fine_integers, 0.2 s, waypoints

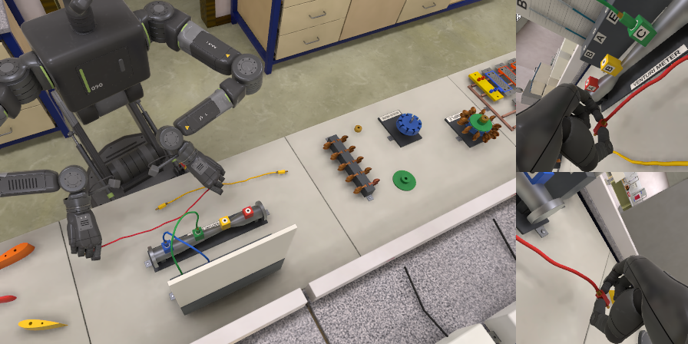R 494 -305 72, 14 -39 -91, 98 -8 19, 3, tips 19 34 106, 18 58 108, 6 45 62, -10 43 56, -22 42 51. L 524 102 68, 15 38 -91, -98 -5 -18, 2, tips 18 -34 106, 18 -58 107, 6 -45 63, -10 -43 56, -22 -42 51. Base. Camera 1006 -205 1120, -36 36 -86, 62 78 7
49428,-30490,7197,20498,18098,-2139,263,1916,3411,10602,1850,5819,10768,635,4529,6237,-1002,4294,5570,-2200,4211,5065,52382,10157,6750,-20204,18514,2156,244,1787,-3413,10600,1848,-5805,10723,650,-4509,6274,-1043,-4264,5554,-2193,-4187,5059,0,0,0

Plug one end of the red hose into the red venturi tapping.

49092,-27682,10197,22994,17015,1287,90,1964,4071,10249,1950,5281,10561,637,4448,6291,-1014,4321,5561,-2164,4211,5058,52916,11645,9250,-22717,17396,-1121,45,1847,-4077,10272,1963,-5204,10413,652,-4509,6289,-1066,-4291,5523,-2119,-4104,5115,9,-18,0
